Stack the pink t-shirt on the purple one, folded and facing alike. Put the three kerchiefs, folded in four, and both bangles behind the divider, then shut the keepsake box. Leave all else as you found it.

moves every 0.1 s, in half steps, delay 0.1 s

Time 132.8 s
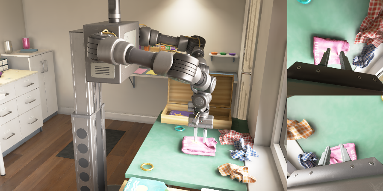C518 R566659558503600506403502526030e535559508 L577660612513599489596485475030e577562672

R436472466 L444478516501500492500e501484488
R455480475 L460484513501500494500
R472488485 L475490509
R489496495
hold
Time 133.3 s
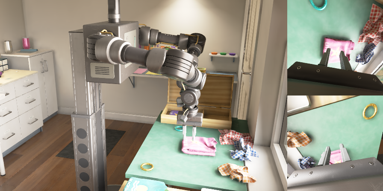C518 R552653550502600505403501526030e529554497 L564655616519598489595479475030e577558670

R502500500500500502500
hold
R500500500
hold
L498500500500500500522
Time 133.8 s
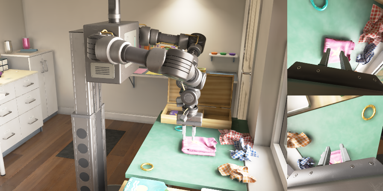C518 R552653550501600505403500526030e529554498 L564655616518598490595480475030e577558670

L496506496
L493512487500500498500
L485524472502500496500
L480534461
L475542453504500496500
L475544453504498496500
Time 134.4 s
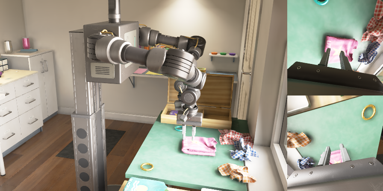C518 R552653550501600505403500526030e529554498 L562660611520598491594479475036e576562663

L473546453504498496500
L477544457502500496500
L483542470
L490538481500500498500
L497536492e488522484
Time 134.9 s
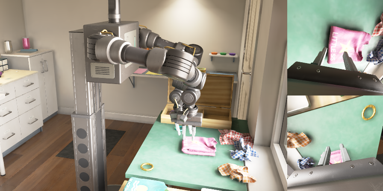C518 R552653550501600505403500526030e529554498 L556672599522597494594477475052e568574648

L498536496
L500534498
L500534500
L498534500
L500532500
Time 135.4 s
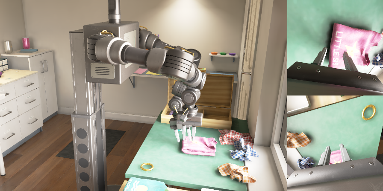C518 R552653550501600505403500526030e529554498 L556680598523597494594477475052e566579647

L498524498
L500514498
L500506498
hold
hold
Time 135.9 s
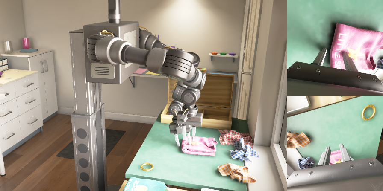C518 R552653550501600505403500526030e529554498 L556685598523597494594476475052e565582646

L500502500500500498497
L502502500
L502502500498500498500
L504502498498500496497
L506502499
L506500499498500496497
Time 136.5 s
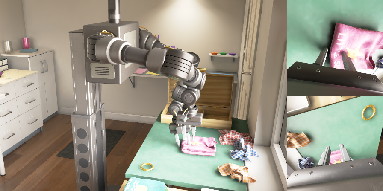C518 R552653550501600505403500526030e529554498 L556685598525597493593475475047e565583646

L506502499499500494500
L504500498499500494497
L504502498499500494500
L506500499498500496497
L504502498499500494500
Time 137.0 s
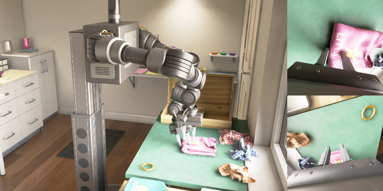C518 R552653550501600505403500526030e529554498 L557685598529596493592471475038e564583646

L506502499499500494497
L502502498497500494500
L504500498497500494497
L506502499497498492500
L506500499499500492497
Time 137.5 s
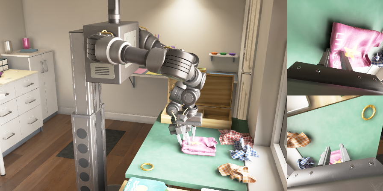C518 R552653550501600505403500526030e529554498 L558685597533594491591466476033e564584646

L504502498497500492500
L506500499497500490497
L504502498497500490500e494516503
L506502499497500490497
L504502498497500488500
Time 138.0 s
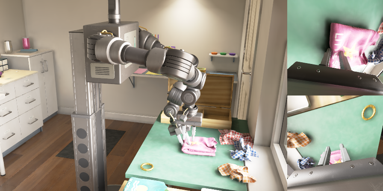C518 R552653550501600505403500526030e529554498 L559685597540591489588459476027e563585645

L504500498496500485497e490518499
L506502499496500483500
L506502501496500483497e489524505
L506502501497500488500
L506500501499500494497e496518514
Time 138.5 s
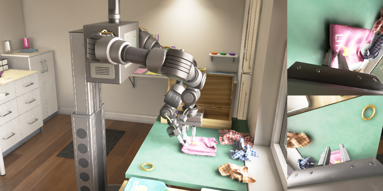C518 R552653550501600505403500526030e529554498 L560685597552585486582447478019e560591645

hold
L502500500500500500497
hold
L498500498498500500497
hold
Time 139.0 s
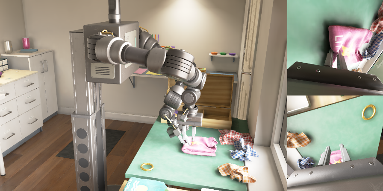C518 R552653550501600505403500526030e529554498 L560685597553584486581446478013e560592647

L500500500500500500497
hold
L500500500500500500497
hold
hold
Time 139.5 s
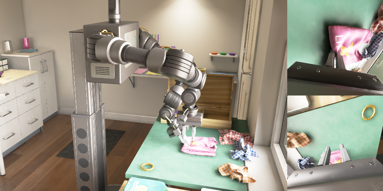C518 R552653550501600505403500526030e529554498 L560685597553584486581445479006e560592647

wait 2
L500500500500500500507
L500500500500500500492
hold
L500498500
L500490500502500500497
L502482500502500502500
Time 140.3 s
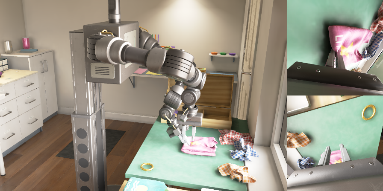C518 R552653550501600505403500526030e529554498 L560685597553584486581445479005e560592647

L504474498
L506470499500500502500
L506466499
L506466499502500502500
L506466499502500502500
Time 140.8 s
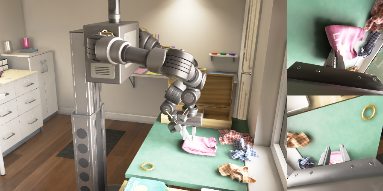C518 R552653550501600505403500526030e529554498 L562677596551585486582447478005e562588647

L506464499e513466489
L506462501500500502500e516450484
L506458503502500504500e516440480
L503456508e516436482
L503450510502500504500e518430486
